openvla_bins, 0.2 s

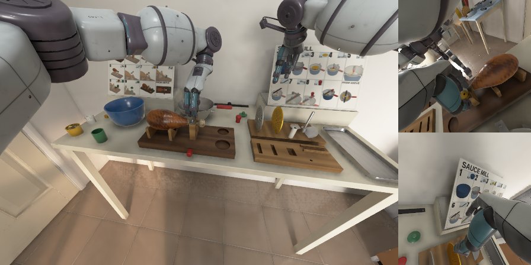R 368 -249 592, 1 81 59, 77 -38 51, 59, tips 21 4 153, 21 112 155, 9 54 93. L -18 -94 546, 0 80 60, 25 -58 77, 33, tips 21 -31 153, 34 -84 154, 9 -85 154. Base. Head 0 36. Camera 393, 0 -80 -59

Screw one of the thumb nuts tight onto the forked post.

128 128 128 128 128 128 126 128 128 128 128 128 128 128 128 128 127 125 126 128 90 100 73 128 128 128 128 128 128 128 128 128 128 128 128 128 128
